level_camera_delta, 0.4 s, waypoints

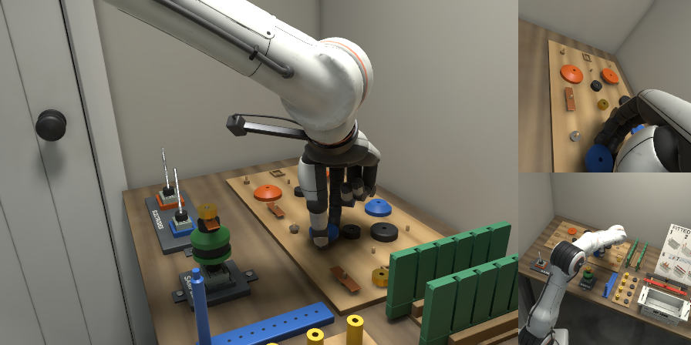R 87 343 595, 1 100 0, 28 -1 96, 41, tips 21 34 177, 34 97 178, 9 97 178, -14 57 93, -30 56 84. Camera 1228, -2 38 93, 100 5 0

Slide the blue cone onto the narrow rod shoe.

R500498500500500500483t501510498i499493499m500496499r500500493l501501494
